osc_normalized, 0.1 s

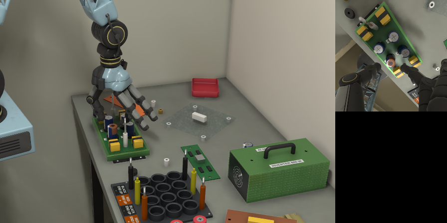R 465 35 99, 0 0 -100, 59 -81 0, 52, tips 0 -39 176, 30 125 157, 0 36 178, -30 123 158. Base. Camera -179 -1329 922, 46 75 -47, 86 -52 2

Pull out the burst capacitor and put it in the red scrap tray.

[0.000, 0.000, -0.019, 0.000, 0.000, 0.000, 0.32, 0.000, 0.000, 0.000, 0.000, 0.000, 0.000, 0.000, 0.000, 0.000, 0.000, 0.000, 0.000, 0.000, 0.000, 0.000]
